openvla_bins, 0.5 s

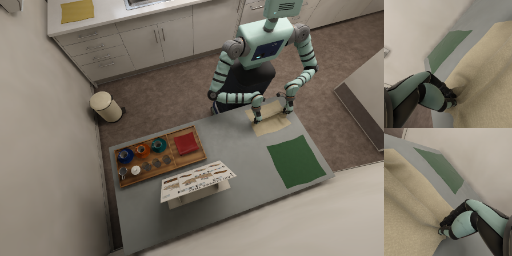R 477 -50 1305, 1 39 92, 30 88 -37, 0, tips 13 30 105, 18 41 105, 3 40 106. L 706 -121 1331, 1 38 92, -30 -88 37, 0, tips 11 -32 104, 18 -40 105, 2 -39 105. Base. Camera 2066, -2 -40 -92

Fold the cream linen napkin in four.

127 118 114 132 127 128 0 128 128 128 128 128 128 128 128 128 127 118 114 131 126 129 0 128 128 128 128 128 128 128 128 128 128 128 128
